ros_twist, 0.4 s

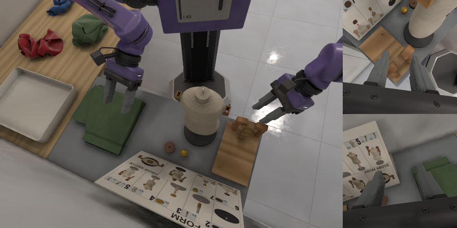R 524 -264 1077, 66 -38 -65, -50 -87 0, 58. L 534 160 1011, 21 -53 -82, -96 -25 -9, 38. Base. Camera 757 -38 1559, -38 -12 -92, -3 99 -12

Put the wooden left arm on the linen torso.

right_twist: {linear: {x: 0.013, y: -0.094, z: -0.062}, angular: {x: 0.00, y: -0.02, z: 0.02}}
right_gripper: {position: 0.058}
left_twist: {linear: {x: -0.003, y: -0.041, z: -0.021}, angular: {x: 0.18, y: 0.09, z: -0.70}}
left_gripper: {position: 0.038}
cmd_vel: {linear: {x: 0.000, y: 0.000}, angular: {z: 0.000}}
